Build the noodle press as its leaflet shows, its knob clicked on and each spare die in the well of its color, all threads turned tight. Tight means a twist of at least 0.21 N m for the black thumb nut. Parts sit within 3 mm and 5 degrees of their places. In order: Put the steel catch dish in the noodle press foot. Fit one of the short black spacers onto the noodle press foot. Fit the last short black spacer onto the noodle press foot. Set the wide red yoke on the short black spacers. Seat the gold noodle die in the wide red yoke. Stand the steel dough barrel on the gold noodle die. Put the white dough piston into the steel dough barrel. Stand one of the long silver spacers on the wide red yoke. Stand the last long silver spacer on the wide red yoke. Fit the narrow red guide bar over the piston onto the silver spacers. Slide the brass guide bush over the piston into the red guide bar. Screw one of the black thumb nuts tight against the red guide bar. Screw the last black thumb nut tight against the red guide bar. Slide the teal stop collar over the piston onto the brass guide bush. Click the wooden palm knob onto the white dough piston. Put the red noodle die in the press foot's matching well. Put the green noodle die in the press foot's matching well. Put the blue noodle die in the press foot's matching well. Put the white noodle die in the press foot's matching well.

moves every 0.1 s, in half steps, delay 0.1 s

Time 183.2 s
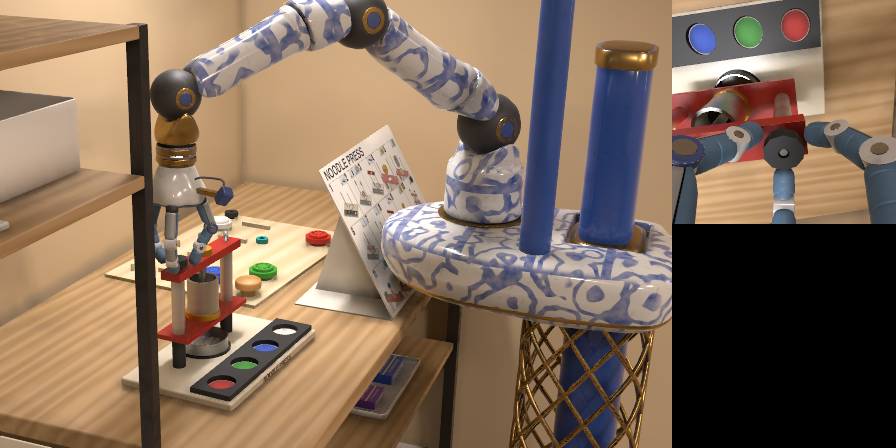C519 R442632604498600499417497444037t500473647i523513647m477513646e510545645

R500500500501398501500
R500500500503398500500
R500500500503398500500
R500500500501398501500
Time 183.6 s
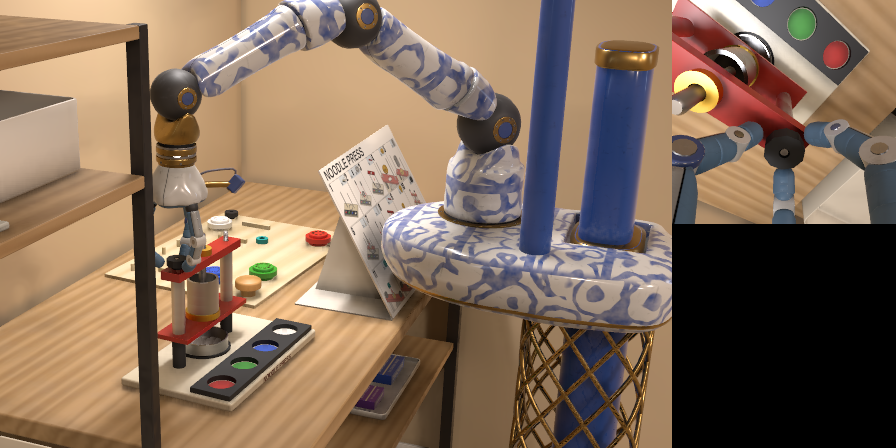C519 R442632604498600499482499402037t500473647i523513647m477513646e507546649

R501500501500400500500
R501498501501398501500
R500498500501400501500
R501500499501398501500
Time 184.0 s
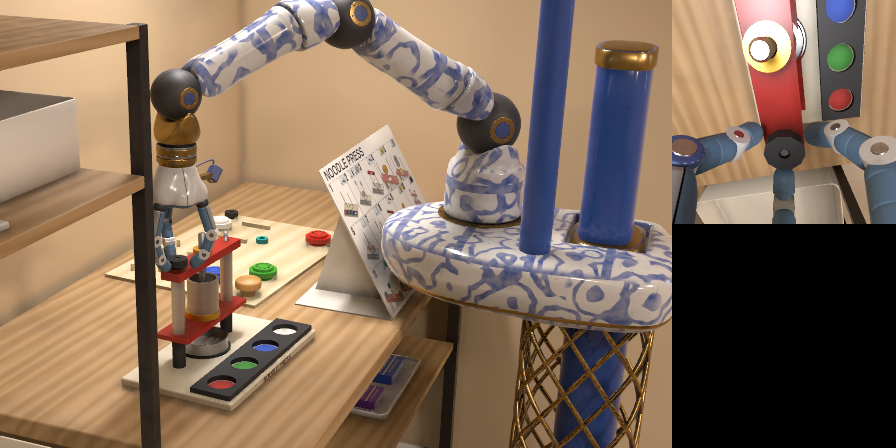C519 R442632604498600499563501423037t500473647i523513647m477513646e504547654

R500500500501398501500
R500500500501396501500e493506510
R500500500501398501500
R500498500501398501500t500505500i496498500m503499501
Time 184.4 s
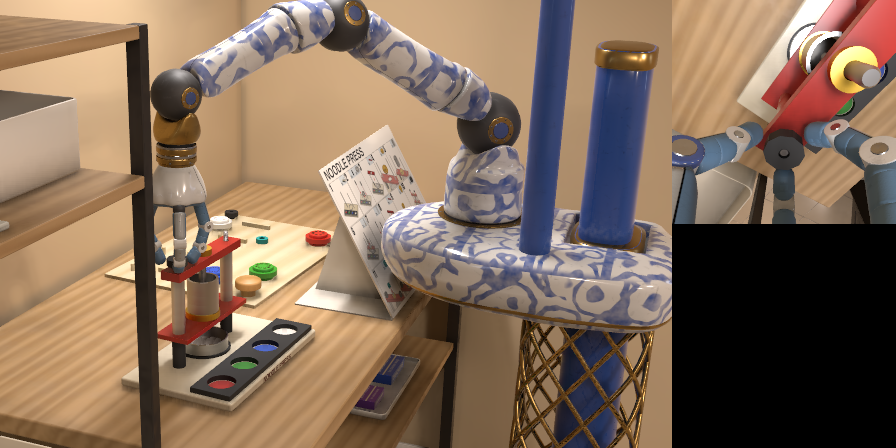C519 R442632604498600499598502480037t500473647i523513647m477513646e503548656

R500498503501398501500t500511500i491495500m507496501
R500500500501412501500t500503499i498499499m501499500
R500500500501448501500t500506498i492496497m507496497
Rt500508495i489493494m511494494
